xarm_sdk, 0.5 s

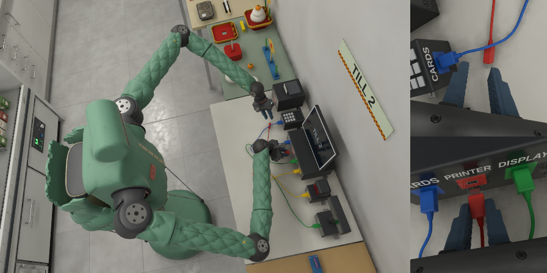R 816 76 894, 69 0 -73, 0 -100 0, 18. L 784 307 923, 26 -42 -87, -75 49 -46, 26. Base. Camera 479 -550 2468, -5 47 -88, 97 -17 -15
right.set_servo_cartesian([816.2, 75.8, 893.9, -179.9, -43.4, 0.0])
right.set_gripper_position(136)
left.set_servo_cartesian([784.4, 307.4, 923.3, -152.4, -10.6, -128.6])
left.set_gripper_position(198)
base.move(0.0, 0.0, 0.0)

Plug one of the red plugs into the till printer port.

right.set_servo_cartesian([827.9, 77.1, 894.9, -179.8, -43.3, 0.1])
right.set_gripper_position(0)
left.set_servo_cartesian([784.3, 307.4, 923.4, -152.5, -10.6, -128.6])
base.move(-0.1, 0.0, 0.0)
